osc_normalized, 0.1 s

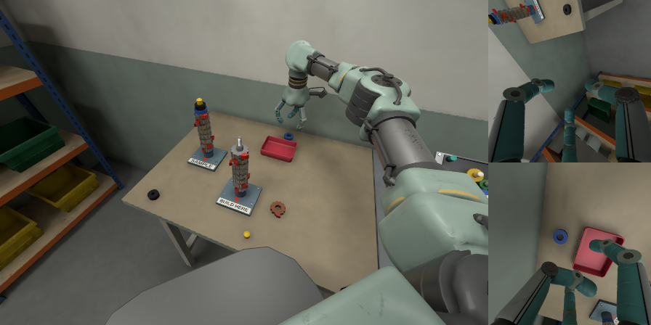R 640 -457 118, 6 -12 -99, -48 87 -14, 60, tips 0 28 102, 37 21 147, -37 22 147. L 504 346 311, 62 -36 -70, -61 35 -71, 56, tips 0 36 147, 31 -18 146, -31 -18 147. Base. Head -22 45. Camera 101 -30 550, 65 -27 -71, -38 -93 0

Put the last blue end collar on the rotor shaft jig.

[0.052, -0.039, -0.071, -0.066, -0.045, 0.079, 0.15, 0.000, 0.000, 0.000, 0.000, 0.000, 0.000, 0.000, 0.000, 0.000, 0.000, 0.000, 0.000, 0.000, 0.000, 0.000, 0.21, 0.000, 0.000, 0.000, 0.000, 0.000, 0.000, 0.000, 0.000, 0.000, 0.000, 0.000, 0.000, 0.000, 0.000]
